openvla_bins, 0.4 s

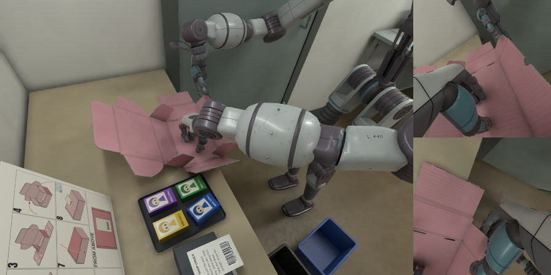R -9 -179 980, 26 94 -24, 4 24 97, 70, tips 21 13 153, 30 103 154, 6 104 154. L -44 18 850, -8 66 74, 52 66 -54, 41, tips 21 -27 153, 30 -88 154, 6 -89 155. Base. Camera 1474, 7 -66 -75

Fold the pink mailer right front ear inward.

106 131 94 125 110 142 150 128 128 128 128 128 128 128 128 128 128 128 128 128 128 128 93 128 128 128 128 128 128 128 128 128 128 128 128
